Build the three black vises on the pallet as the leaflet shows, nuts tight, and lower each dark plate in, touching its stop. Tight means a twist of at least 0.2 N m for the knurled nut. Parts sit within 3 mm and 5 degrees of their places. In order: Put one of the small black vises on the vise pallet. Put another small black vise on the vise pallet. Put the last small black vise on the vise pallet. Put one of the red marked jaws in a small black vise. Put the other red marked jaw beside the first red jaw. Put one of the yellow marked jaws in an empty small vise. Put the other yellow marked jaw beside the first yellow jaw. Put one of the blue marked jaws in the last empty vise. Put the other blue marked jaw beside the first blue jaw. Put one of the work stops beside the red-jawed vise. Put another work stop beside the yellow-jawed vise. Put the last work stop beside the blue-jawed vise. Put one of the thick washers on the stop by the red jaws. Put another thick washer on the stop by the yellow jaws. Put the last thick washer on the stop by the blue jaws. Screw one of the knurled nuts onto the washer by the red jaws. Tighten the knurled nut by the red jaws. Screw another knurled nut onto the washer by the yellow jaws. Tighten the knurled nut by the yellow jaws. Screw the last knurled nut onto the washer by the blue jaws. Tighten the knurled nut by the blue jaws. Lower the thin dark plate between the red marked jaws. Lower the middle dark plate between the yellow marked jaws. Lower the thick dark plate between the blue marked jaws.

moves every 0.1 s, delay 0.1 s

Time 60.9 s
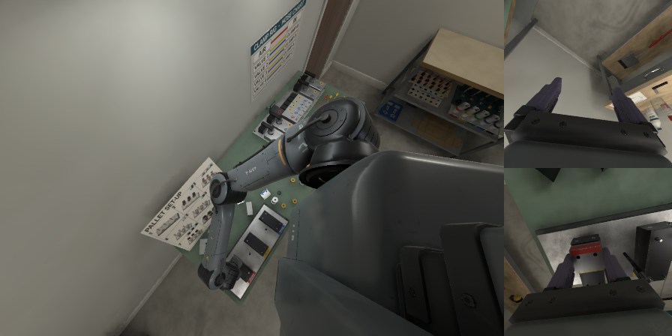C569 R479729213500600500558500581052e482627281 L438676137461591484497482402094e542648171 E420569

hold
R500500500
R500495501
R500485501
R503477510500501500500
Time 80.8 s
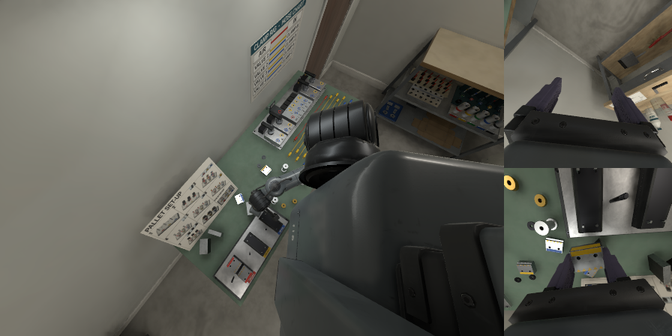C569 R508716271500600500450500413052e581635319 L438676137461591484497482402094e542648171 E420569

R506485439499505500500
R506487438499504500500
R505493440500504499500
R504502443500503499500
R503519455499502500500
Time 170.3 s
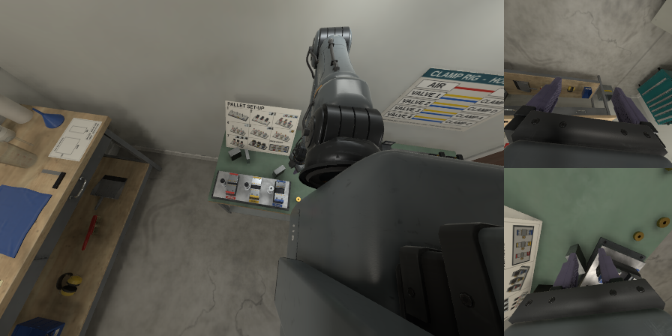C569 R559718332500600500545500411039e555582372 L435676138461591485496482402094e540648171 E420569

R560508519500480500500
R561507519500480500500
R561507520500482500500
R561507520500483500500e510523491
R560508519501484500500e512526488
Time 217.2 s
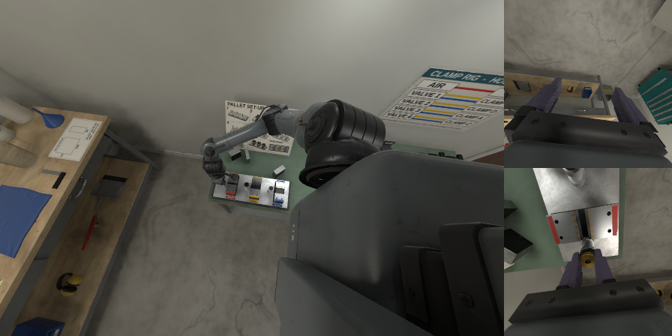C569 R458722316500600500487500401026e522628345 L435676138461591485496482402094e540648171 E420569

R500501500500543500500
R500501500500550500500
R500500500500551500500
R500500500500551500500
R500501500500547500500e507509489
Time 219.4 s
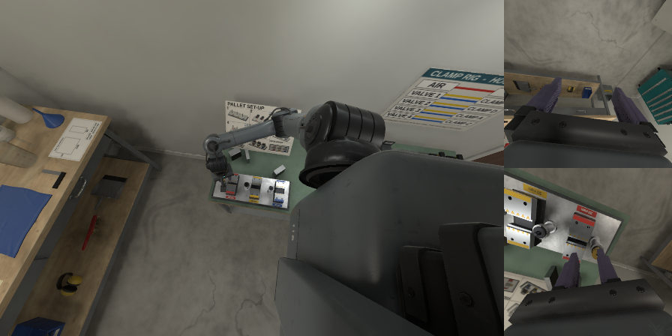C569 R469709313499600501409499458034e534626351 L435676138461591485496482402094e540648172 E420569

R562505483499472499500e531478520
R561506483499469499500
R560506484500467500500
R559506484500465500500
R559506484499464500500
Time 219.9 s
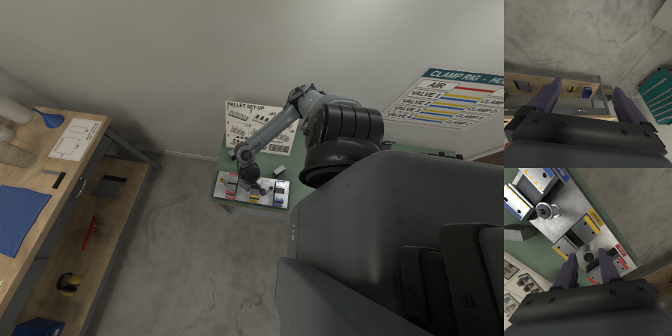C569 R503711304500600501447500415039e551614359 L435676138461591485496482402094e540648171 E420569

R558506484499465500500
R556506485500466500500
R554506485500466500500
R552506485500468500500
R553506486500469501500
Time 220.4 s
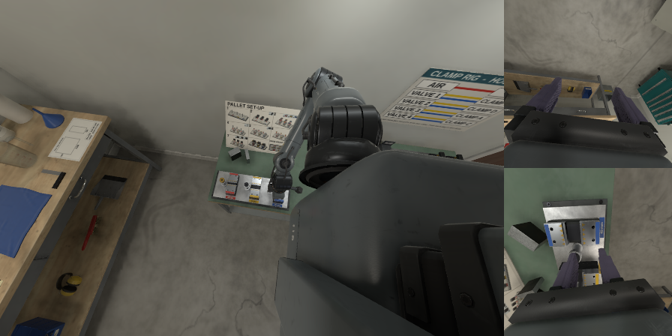C569 R534715295501600500511500401039e560605362 L435676138461591485496482402094e540648171 E420569

R556506485499469501500
R557506485500470501500e513512488
R556510485500472501500
R551516486500476501500
R543526488501482500500
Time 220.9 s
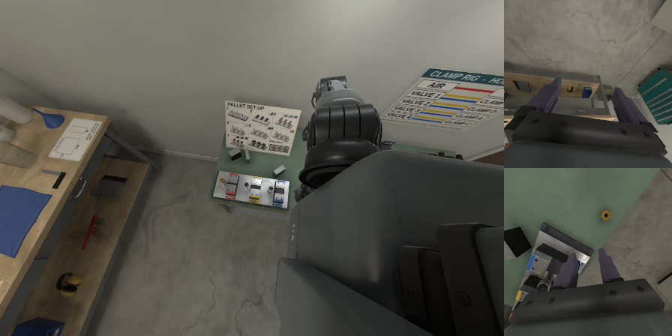C569 R563719287500600499558499419039e566610357 L435676138461591485496482402094e540648172 E420569

R533535491501488500500
R520541494
R512541497500499500500
R505533499
R501523500
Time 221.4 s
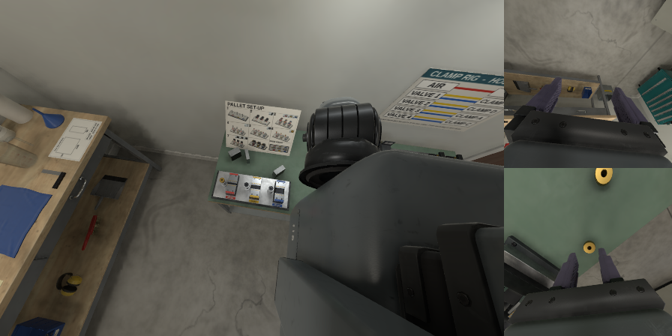C569 R579740283500600501573501431039e572623343 L435676138461591485496482402094e540648171 E420569

R499512501
hold
hold
hold
hold
R501502500
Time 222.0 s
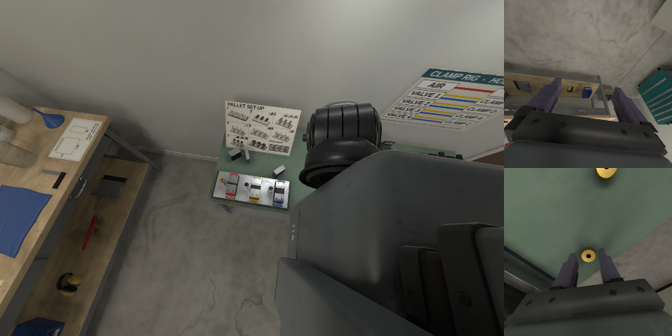C569 R579744283500600500573500431039e572625342 L435676138461591485496482402094e540648172 E420569

R501504499499500500500
R501505499
R500505500
R500504500
R500504500
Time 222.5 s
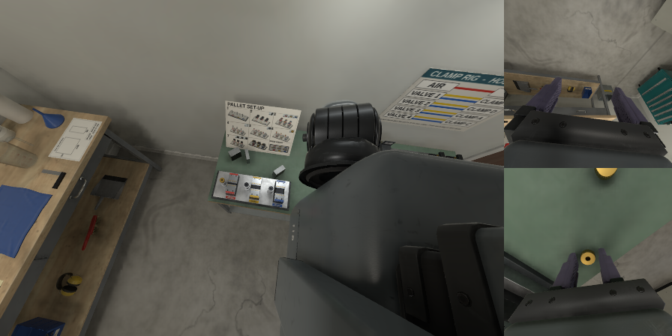C569 R579747283500600499573500431039e572625341 L435676138461591485496482402094e540648172 E420569

R500505500
R499505500
hold
hold
R500500500500500500461
hold
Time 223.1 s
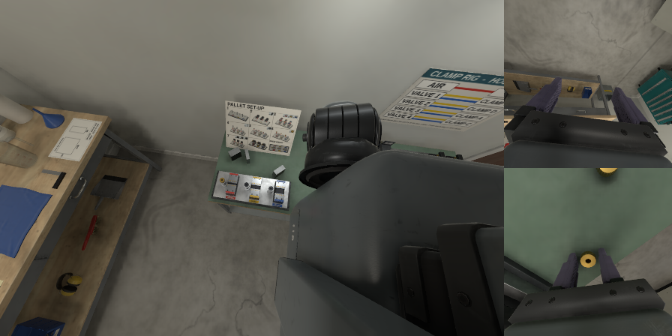C569 R579748283500600499572500431039e571626340 L435676138461591485496482402094e540648172 E420569

hold
hold
hold
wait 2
R500494500
R500485500
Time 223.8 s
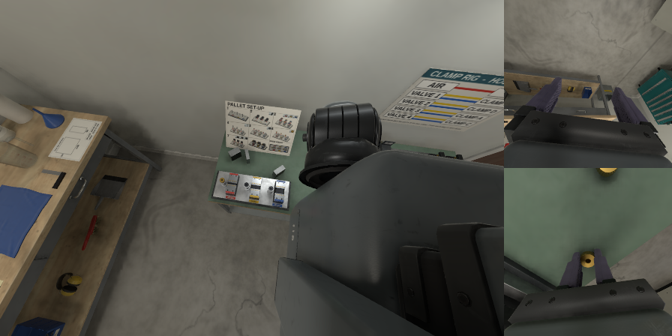C569 R579748282500600499572500431025e571626341 L435676138461591485496482402094e540648172 E420569

R497471502500497500500e496488516
R491458503500494500500e493482523
R480453507500486500500e489479526
R469455510500476500500
R458465513500469500500
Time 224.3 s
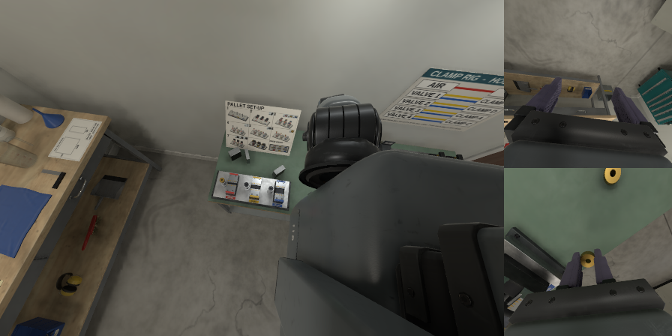C569 R573728285501600499583499444025e566615353 L435676138461591485496482402094e540648171 E420569

R451476515500465501500
R449484515500463501500
R450488515500462500500
R452490514500462500500
R454490514500463500500
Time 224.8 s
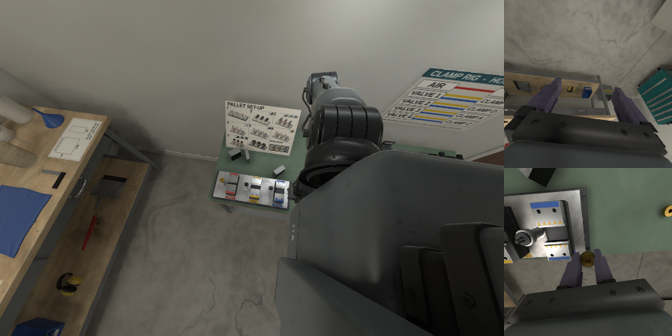C569 R547717293500600500600500510025e554605364 L435676138461591485496482402094e540648171 E420569

R454489514500463500500
R453489515500462500500
R453490516500463499500
R451489516500463499500
R448489516500464500500e473499501
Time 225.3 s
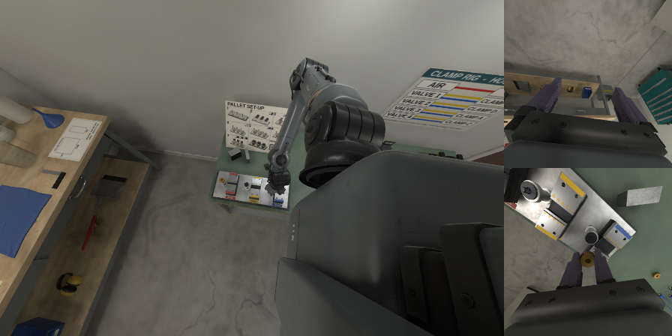C569 R520711301500600500568500573025e542602367 L435676138461591485496482402094e540648171 E420569

R446491517500467500500e471501498
R449499516500474499500e474505496
R455510514500482499500e477510493
R469517510501490500500
R486520505
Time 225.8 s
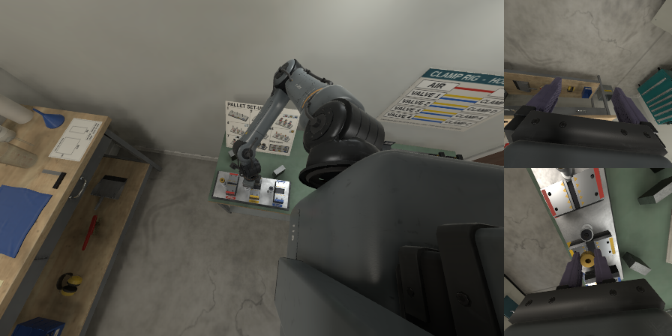C569 R495710309501600499526500596025e530604366 L435676138461591485496482402094e540648171 E420569

R497515501500499501500
R500507500
hold
hold
hold
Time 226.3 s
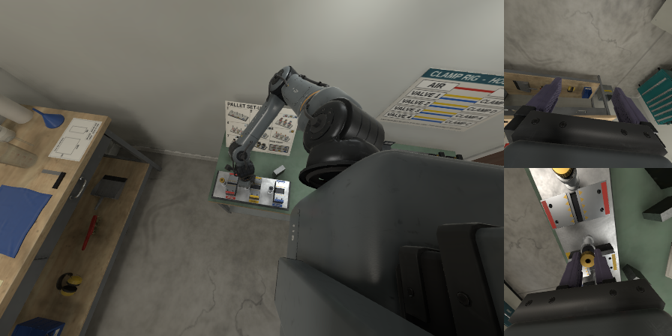C569 R491717310500600500523500597025e529607364 L435676138461591485496482402094e540648171 E420569

hold
R500500500
R500502500
R500504500
R500505500
R500505500
R500505499
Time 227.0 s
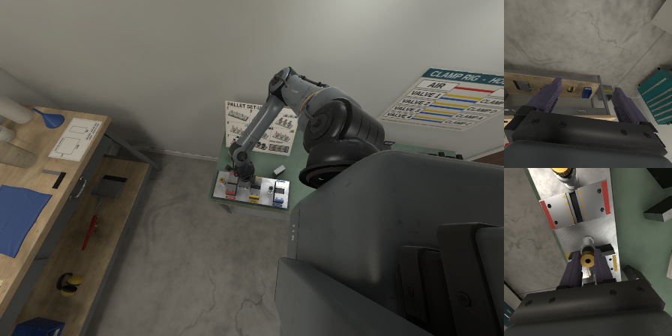C569 R491718311500600500523500597025e528608363 L435676138461591485496482402094e540648172 E420569

R500505499
R500504500
hold
hold
R500501500500525500500
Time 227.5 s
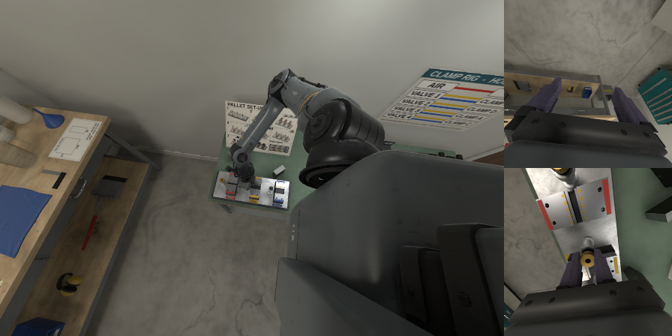C569 R491720311500600500523500597025e528609363 L435676138461591485496482402094e540648171 E420569

R500501500500549500500
R500501499500557500500
R500501499500558500500
R500501499500558500500
R500501499500558500500
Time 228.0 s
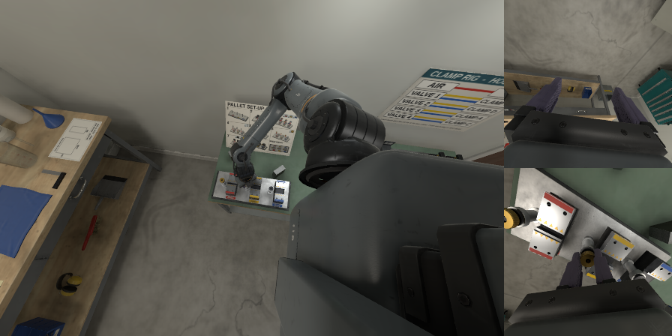C569 R490717312500600500595500531025e532609363 L435673139461591485497482402094e539645173 E420569

R500501499500558500500
R500501499500558500500e506505497
R500501499500558500500
R500501499500558500500
R500501499500558500500
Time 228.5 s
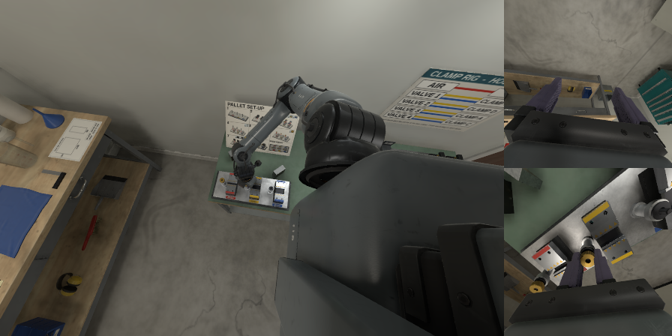C569 R491720311500600500570500429025e537615360 L435676138461591485496482402094e540648172 E420569

R500501499500558500500
R500501499500558500500
R500501499500558500500
R500501499500558500500e508507494
R500501500500558500500
